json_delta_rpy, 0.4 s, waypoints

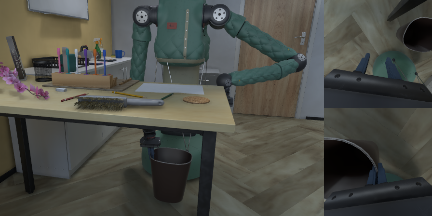R 474 -88 288, 0 9 -100, -2 -100 -9, 3. L 383 291 537, 0 0 -100, 0 -100 0, 46. Base. Camera 1739 190 958, -95 -17 -27, -18 98 2

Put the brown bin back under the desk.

{"right": {"position": {"x": 112.7, "y": -98.2, "z": 4.5}, "rotation": {"roll": 0.2, "pitch": -0.4, "yaw": 1.1}, "grip": 0.00}, "left": {"position": {"x": 0.1, "y": 0.0, "z": -0.3}, "rotation": {"roll": 0.1, "pitch": 0.0, "yaw": 0.0}}, "base": {"forward": -0.1, "left": 0.0, "turn_left": 0.0}}
